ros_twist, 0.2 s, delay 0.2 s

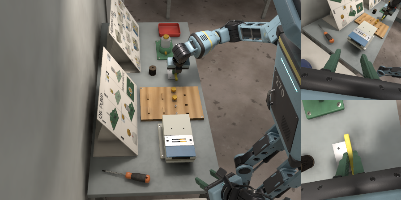R 437 -462 3, 1 -35 -94, -100 0 -1, 11. L 428 280 219, 37 -73 -58, -89 -46 0, 50. Base. Camera 667 791 1193, -5 -66 -75, -100 5 3

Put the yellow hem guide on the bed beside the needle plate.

right_twist: {linear: {x: 0.001, y: 0.015, z: 0.065}, angular: {x: 0.00, y: 0.00, z: 0.00}}
right_gripper: {position: 0.000}
left_twist: {linear: {x: 0.000, y: 0.000, z: 0.000}, angular: {x: 0.00, y: 0.00, z: 0.00}}
left_gripper: {position: 0.050}
cmd_vel: {linear: {x: 0.000, y: 0.000}, angular: {z: 0.00}}
